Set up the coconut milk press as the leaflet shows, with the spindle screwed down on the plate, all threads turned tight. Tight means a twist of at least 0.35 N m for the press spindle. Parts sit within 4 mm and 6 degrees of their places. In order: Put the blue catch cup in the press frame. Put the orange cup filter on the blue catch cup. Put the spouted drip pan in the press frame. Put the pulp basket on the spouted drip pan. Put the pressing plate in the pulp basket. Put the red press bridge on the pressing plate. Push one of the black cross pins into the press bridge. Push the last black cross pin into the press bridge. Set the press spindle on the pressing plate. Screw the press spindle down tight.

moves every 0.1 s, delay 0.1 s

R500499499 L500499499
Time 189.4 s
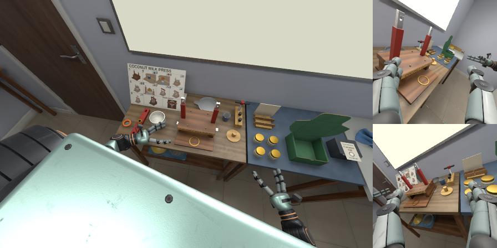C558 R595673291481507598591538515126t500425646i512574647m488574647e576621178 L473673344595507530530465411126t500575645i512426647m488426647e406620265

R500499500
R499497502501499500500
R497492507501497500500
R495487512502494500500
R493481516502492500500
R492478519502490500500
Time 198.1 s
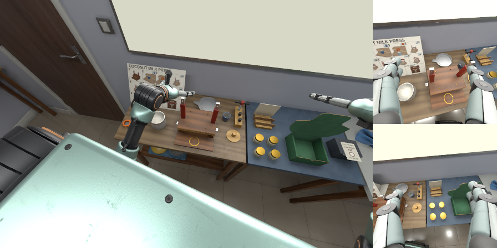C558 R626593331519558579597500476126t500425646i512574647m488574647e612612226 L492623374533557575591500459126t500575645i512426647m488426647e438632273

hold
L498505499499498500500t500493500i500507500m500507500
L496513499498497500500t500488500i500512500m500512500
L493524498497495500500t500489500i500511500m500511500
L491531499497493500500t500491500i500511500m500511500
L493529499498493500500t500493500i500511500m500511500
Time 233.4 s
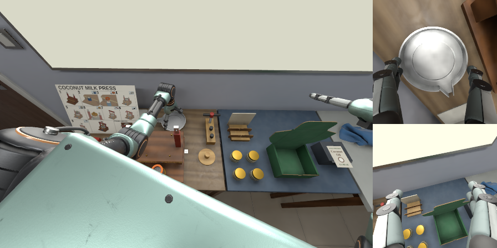C559 R626592331519558579597500476126t500425646i512574647m488574647e612612225 L481691377505600496443500418126t500575646i512426647m488426647e452622305

hold
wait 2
Lt500505497i500495498m500495498
Lt500514491i500486492m500486492
Lt500522484i500477486m500477486
Lt500522483i500477484m500477484
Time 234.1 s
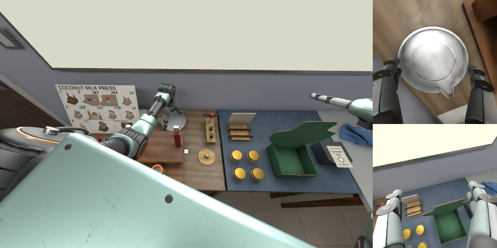C559 R626592331519558579597500476126t500425646i512574647m488574647e612612225 L481691377506600496443500418126t500580643i512421645m488421645e452622304

Li500484488m500484488
Lt500507493
hold
hold
L499509502500498500500t500496504i500505503m500505503
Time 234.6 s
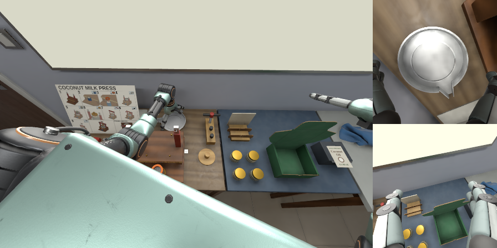C559 R626592331519558579597500476126t500425646i512574647m488574647e612612226 L481691377506600496443500418126t500601626i512398629m488399629e452622304

L498518503500497500500t500488510i500513508m500513508
L499520502t500488510i500513508m500513508
L500515501500499499500t500488509i500512508m500512508
L500507499t500489508i500511508m500512508
L500502499t500490507i500512508m500512508
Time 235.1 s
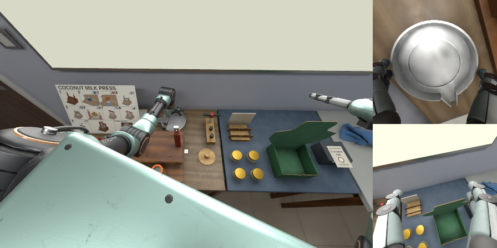C559 R626592331519558579597500476126t500425646i512574647m488574647e612612225 L480698378506600496445500416126t500589636i512411637m488412638e454621307

L499500498t500497501i500503501m500503501
Lt500485506i500511504m500511504
Lt500473510i500520507m500521507
Lt500469511i500524508m500524508
Lm500524509
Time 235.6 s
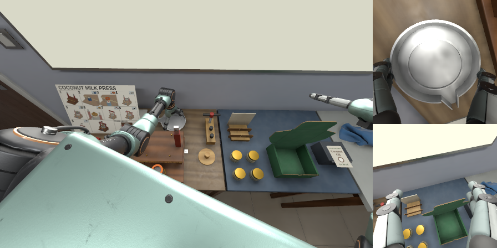C558 R626592331519558579597500476126t500425646i512574647m488574647e612612226 L481699379506600496445500416126t500586638i512416640m488416640e454621307

hold
Li500522508
Lt500470510
L499500499
L500497499
L500492499
L500484499
L499478500
L499479499
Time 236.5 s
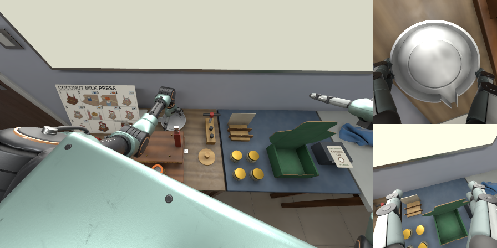C559 R626592331519558579597500476126t500425646i512574647m488574647e612612225 L481696378506600496445500416126t500586638i512416640m488416640e453621306

L499484499
L499491499
hold
hold
hold
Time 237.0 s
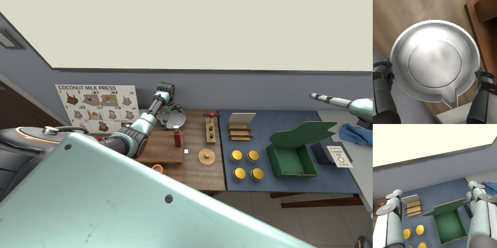C559 R626592331519558579597500476126t500425646i512574647m488574647e612612225 L480690378506600496445500416126t500586638i512416640m488416640e452622305

L501493499500498500500
L502487499500495500500
L504478499500491501500
L505471498500487501500
L505466494500483500500
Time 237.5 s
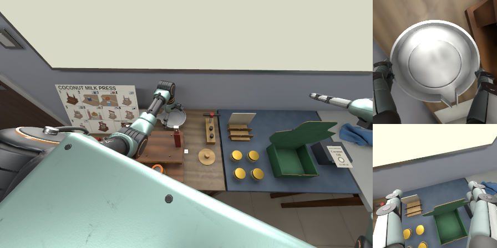C559 R626592331519558579597500476126t500425646i512574647m488574647e612612225 L481686378506600496451500413126t500586638i512416640m488416640e452622305

L502468489500481500500
L498471484500481500500
L495477479500481500500
L491483474499481500500
L489488471499481500500
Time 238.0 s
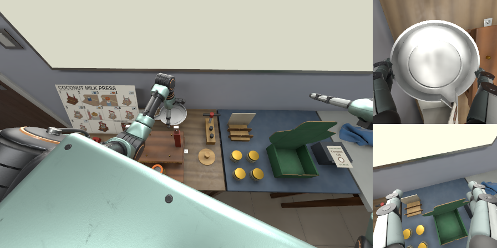C559 R626592331519558579597500476126t500425646i512574647m488574647e612612225 L482672372507600499482500402126t500586638i512416640m488416640e449625300

L487492473500481500500
L487494476500482500500
L487496481499481500500
L487497485499481500500
L487498487499481500500
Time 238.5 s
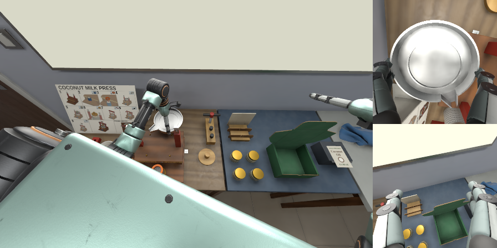C558 R626592331519558579597500476126t500425646i512574647m488574647e612612226 L476668360507600501516500401126t500586638i512416640m488416640e439628290

L488498489500481500500
L488498491500481501500
L488498493500481501500
L489499492500481500500
L489500490500482500500
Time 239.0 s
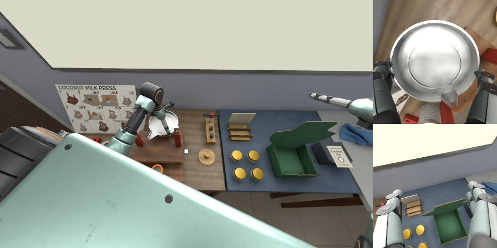C559 R626592331519558579597500476126t500425646i512574647m488574647e612612226 L470668355506600502548499412126t500586638i512416640m488416640e431628285

L490501483499484500500
L493501475500487500500
L495503466500489500500
L498503461500491500500
L499504464500490500500
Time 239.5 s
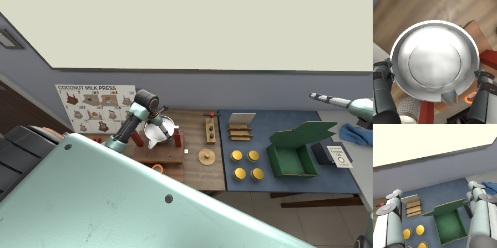C559 R626592331519558579597500476126t500425646i512574647m488574647e612612226 L466669343505600504571499430126t500586638i512416640m488416640e423628273

L499504470500487500500
L500504476499485500500
L500504481499485500500
L499503485500488500500
L499501490500493500500
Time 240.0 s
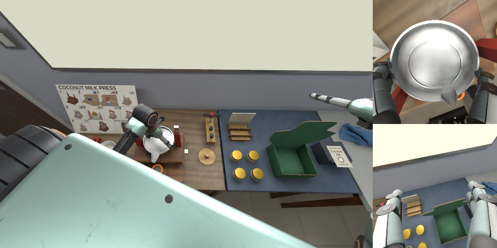C558 R626592331519558579597500476126t500425646i512574647m488574647e612612226 L466672331504600504584499446126t500586638i512416640m488416640e423628262

L499499495500497500500
hold
hold
L500499500500500499500
L500499499500500498500
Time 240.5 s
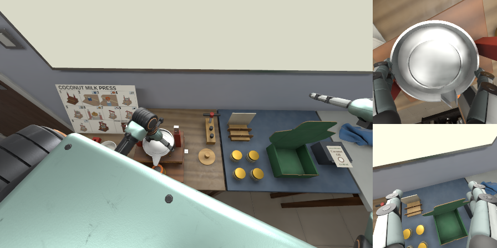C558 R626592331519558579597500476126t500425646i512574647m488574647e612612226 L466673329504600505588499452126t500586638i512416640m488416640e422628260

L500502499
L500504499
L500505499
L500504499
L499504499
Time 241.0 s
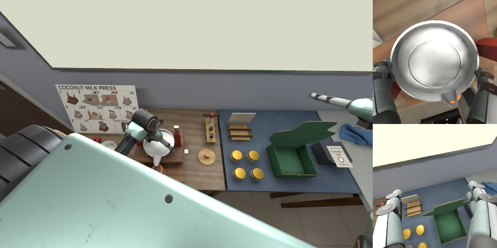C558 R626592331519558579597500476126t500425646i512574647m488574647e612612226 L466675329505600505588498452126t500585638i512416640m488416640e422628259

L499503499
hold
hold
R496502500500499500500 L499501499t500485507i500511505m500511505
R492506501499497499500 L499500499t500499500i500500501m500500501
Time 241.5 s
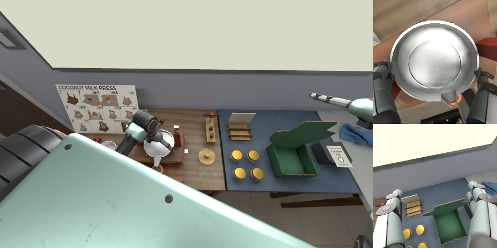C558 R626593331519558579597500477126t500425646i512574647m488574647e611613226 L466676329506600504588497452126t500586638i512416640m488416640e422628259

R485513503499494499500 Lt500501499i500498499m500499499
R479518504499492499500 Lt500502498i500498498m500498498
R476521505498491499500 Lt500503498i500497497m500497497
R476520504498491498500 L499498499t500509493i500491494m500491494
R482516503499493499500 L499494500501501500500i500490495
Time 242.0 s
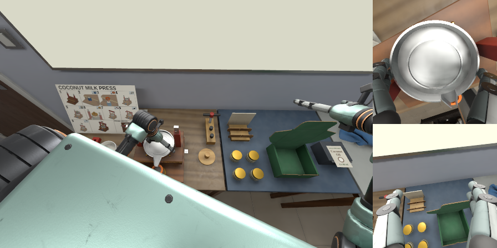C558 R617601333511560580599498488126t500425646i512574647m488574647e605618227 L466676329505600505588498452126t500590636i512412637m488412637e422628259

R488509502500495499500 L499488501501502500500t500505496i500495497m500496497
R494503500 L497481507501505499500t500501500
R498501499499499500500 L495474514501508498500t500499501
L493470524502512498500m500499499
L493467532503514497500t500499501m500498499
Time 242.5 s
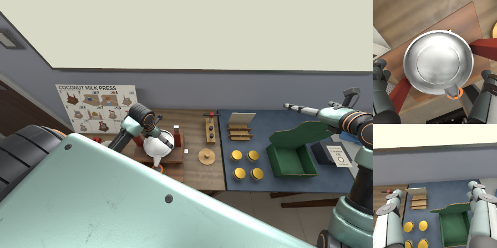C558 R613605334506560579600497495126t500425646i512574647m488574647e599621228 L464666335508600506582497442126t500595631i512406634m488408634e414625269

L494468537504511496500
L497469538506505495500
L505470539509498495500
L512472537510493494500
L520472533509491494500
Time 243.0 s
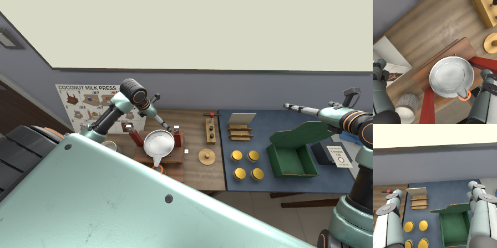C559 R613605334506560579600497495126t500425646i512574647m488574647e600621228 L465652353515598516577498437126t500595632i512406634m488406634e406617284

L525472530508491494500
R500499499 L527474525506492495500
L525478520505493496500
L518483513504495497500
L511488508
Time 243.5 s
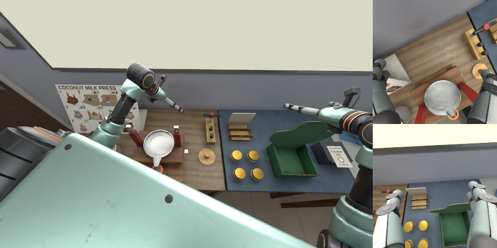C559 R613605334506561579600497494126t500425646i512574647m488574647e599621228 L477639367521593529585497448126t500595632i512406634m488406634e422622293

L504494503
L501498500501500500500
hold
L500499499
hold
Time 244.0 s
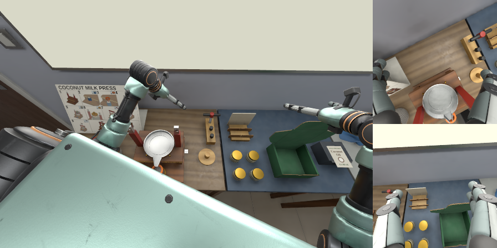C559 R612605334506560579600497495126t500425646i512574647m488574647e599621228 L479637369521593531586498449126t500595632i512406634m488406634e428624295

B497504505
B493512513
B487522522
B481530531
B475538540
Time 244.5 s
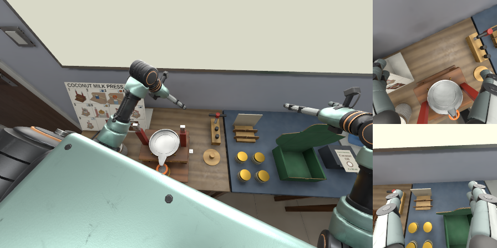C559 R612605334506561579600497495126t500425646i512574647m488574647e599621227 L478637369520593531586498449126t500595632i512406634m488406634e428624296

B471544547
B467550553
B463554558
B462556560
B460559564
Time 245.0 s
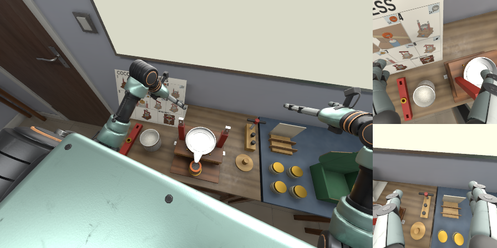C559 R612605334506561579600497495126t500425646i512574647m488574647e602621225 L479637368521593531586498449126t500595632i512406634m488406634e432624296

B460559564
B460558564
B461557562
B464554559
B468549552
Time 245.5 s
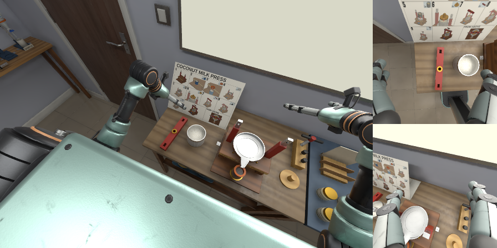C559 R613605334506561579600497494126t500425646i512574647m488574647e600621228 L479637369521593531586498449126t500595632i512406634m488406634e428624294

B472542545
B476536539
B482528531
B488520522
B493512513
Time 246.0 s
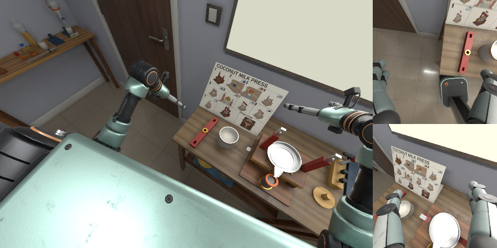C558 R613605334507560579600496494126t500425646i512574647m488574647e601621228 L480637369521593531586497449126t500595632i512406634m488406634e430624295

hold
hold
hold
hold
hold
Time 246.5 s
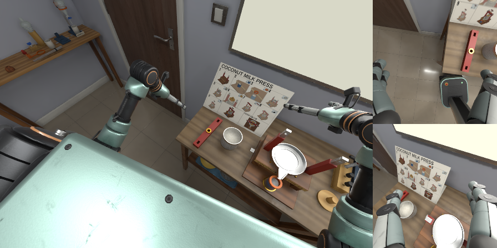C559 R612605334506561579600497494126t500425646i512574647m488574647e598621228 L479637369521593531586498449126t500595632i512406634m488406634e427624295

hold
hold
hold
hold
hold
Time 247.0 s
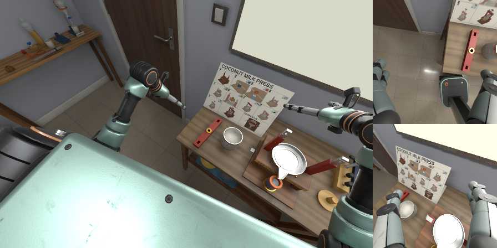C559 R613605334506561579600497494126t500425646i512574647m488574647e599621228 L479637369521593531586498449126t500595632i512406634m488406634e428624295

R495504499500498500500
R488509500500496500500
R478519503499493499500
R470528505499491499500
R464535507499490499500
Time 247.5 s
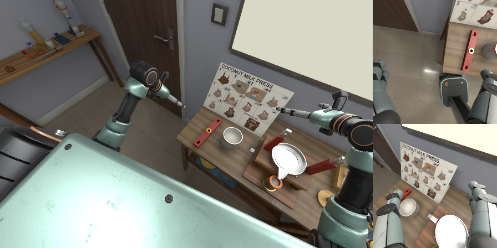C558 R606611335501561579600496502126t500425646i512574647m488574647e594624228 L479637369521593531586498449126t500595632i512406634m488406634e428624295

R460537508499489499500
R459538508499490500500
R459540508499490500500
R465542504500491500500
R469545500501490501500
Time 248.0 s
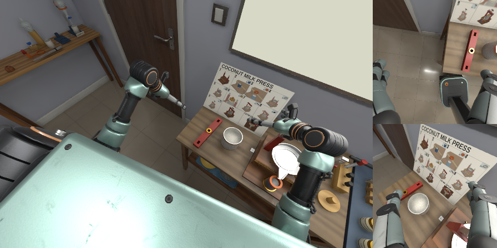C559 R585633340486562577598495521126t500425646i512574647m488574647e564632229 L479637369521593531586498449126t500595632i512406634m488406634e428624295

R474550494501489502500
R479551490502488503500
R483552487502488504500
R486551486503488504500
R489546491502491503500
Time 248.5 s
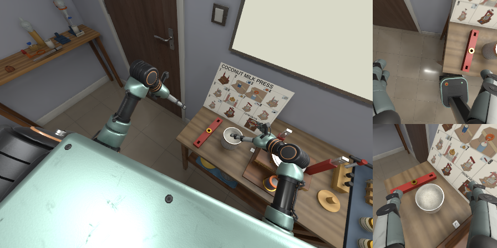C558 R574657336469559574592499539126t500425646i512574647m488574647e559633221 L479637369521593531586498449126t500595632i512406634m488406634e428624295

R491537498501494501500
R493527503
R495517505501499500500
R497508503
R499502500
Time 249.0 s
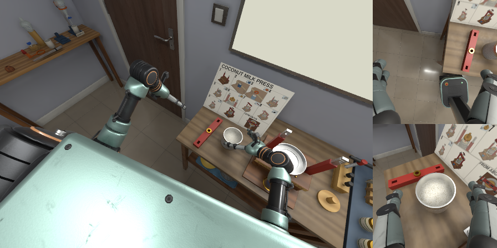C559 R570673336462557573589500546126t500425646i512574647m488574647e560633220 L479637369521593531586498449126t500595632i512406634m488406634e428624295

hold
hold
hold
hold
R499508504499500500500t500508500i500492500m500492500
R497516509t500512500i500488500m500488500
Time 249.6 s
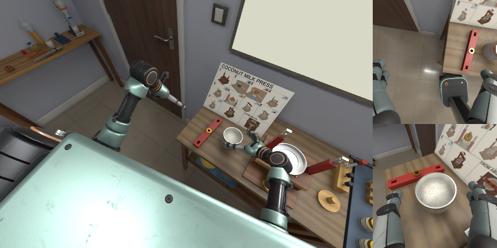C559 R570673336463557573589500546126t500425646i512573647m488573647e560633221 L479637369521593531586498449126t500595632i512406634m488406634e428624295

R495521511t500511500i500489500m500489500
R494522511t500509499i500490499m500490499
R495518508t500507500i500489500m500489500
R497512505500500500500t500506500i500489500m500489500
R498506501t500501501i500497500m500498500
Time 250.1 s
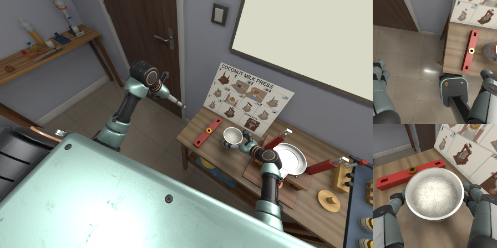C559 R567684342463558573589500546101t500440645i512557646m488557646e559632227 L479637369521593531586498449126t500595632i512406634m488406634e428624295

Rt500511503i500490502m500491502
R498501499t500523502i500482501m500483501
Rt500526501i500478501m500479501
Rt500528500i500475500m500475500
Rt500529499m500475499
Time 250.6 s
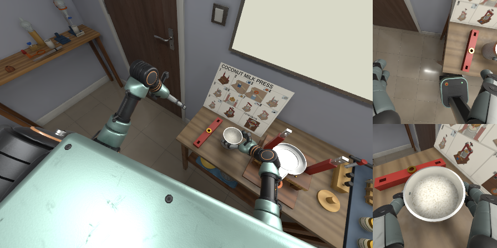C558 R567685343463558573589500546098t500441647i512556647m488556647e559632229 L479637369521593531586498449126t500595632i512406634m488406634e428624295

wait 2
R500497499
R501492499
R501484499
R501477499
R499478499
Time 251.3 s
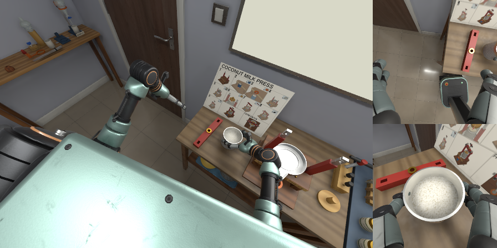C559 R567681342463558572589500546098t500441646i512556647m488555647e558632227 L479637369521593531586498449126t500595632i512406634m488406634e428624294

R499483498
hold
hold
hold
hold
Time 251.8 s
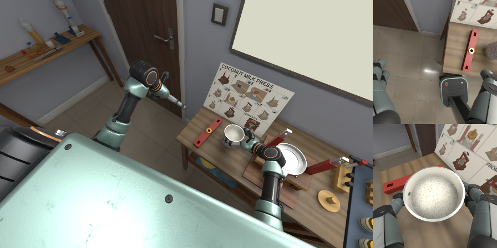C559 R567676342462558572589500546098t500441646i512556647m488555647e558632227 L479637369521593531586498449126t500595632i512406634m488406634e428624295

hold
hold
R502492495501502500500
R504487490501504500500
R508478481500508500500
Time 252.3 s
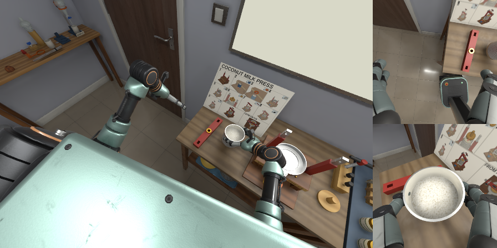C559 R567675341464558573590500544098t500441646i512556647m488555647e557633226 L479637369521593531586498449126t500595632i512406634m488406634e428624294

R512472473500512500500
R516467466500516500500
R519467461501518500500
R522469460501519500500
R524473459501519500500
